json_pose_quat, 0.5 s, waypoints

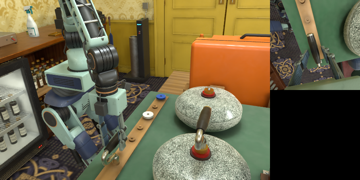R 368 -331 858, 0 0 -100, 100 0 0, 51. Base. Camera 697 -828 1325, -39 81 -44, 91 41 -6
{"arm": {"position": [0.368, -0.331, 0.858], "rotation": [0.002, -0.709, -0.706, -0.001], "gripper": 0.051}, "base": [0.000, 0.000, 0.000]}

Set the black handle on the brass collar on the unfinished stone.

{"arm": {"position": [0.368, -0.331, 0.859], "rotation": [0.001, -0.708, -0.706, -0.001], "gripper": 0.011}}
